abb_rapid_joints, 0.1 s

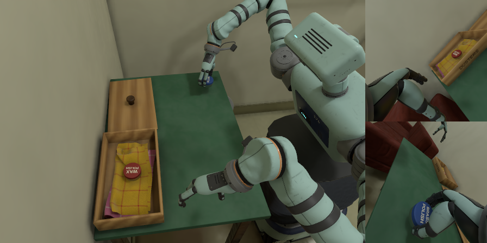R joints 88 133 -67 133 144 -48 -21, 440 -335 56, 0 0 -100, 69 72 0, 49, tips 12 8 105, 18 70 105, 3 70 105. L joints 104 75 -43 107 106 -106 81, 636 210 176, 9 -1 -100, -99 12 -9, 78, tips 13 7 104, 18 -83 106, 3 -85 105. Torso joints 44. Base. Camera 742 437 723, -16 -64 -75, -97 25 0
T_ROB_R: MoveAbsJ [87.9,132.7,-66.6,133.1,144.4,-48.2,-21.1], vmax, fine, tool0;
T_ROB_R: g_MoveTo 49.3;
T_ROB_R: Set_thumb [12.4,8.3,104.5];
T_ROB_R: Set_index [18.3,70.4,105.0];
T_ROB_R: Set_middle [3.0,70.1,104.9];
T_ROB_L: MoveAbsJ [104.3,75.1,-42.9,106.8,105.9,-105.6,80.8], vmax, fine, tool0;
T_ROB_L: g_MoveTo 77.9;
T_ROB_L: Set_thumb [12.5,6.6,104.4];
T_ROB_L: Set_index [17.8,-82.7,106.2];
T_ROB_L: Set_middle [3.4,-85.2,105.4];
Set_torso [43.8];
Set_base [0.0,0.0,0.0];

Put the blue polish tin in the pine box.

T_ROB_R: MoveAbsJ [80.5,128.1,-55.0,133.9,131.3,-43.9,1.0], vmax, fine, tool0;
T_ROB_R: g_MoveTo 34.4;
T_ROB_R: Set_thumb [13.7,20.1,103.5];
T_ROB_R: Set_index [17.8,62.1,104.4];
T_ROB_R: Set_middle [3.2,65.9,104.3];
T_ROB_L: g_MoveTo 78.1;
T_ROB_L: Set_thumb [12.6,6.2,104.9];
T_ROB_L: Set_index [17.8,-84.8,105.3];
T_ROB_L: Set_middle [3.4,-85.3,105.4];
Set_base [0.1,0.2,0.0];
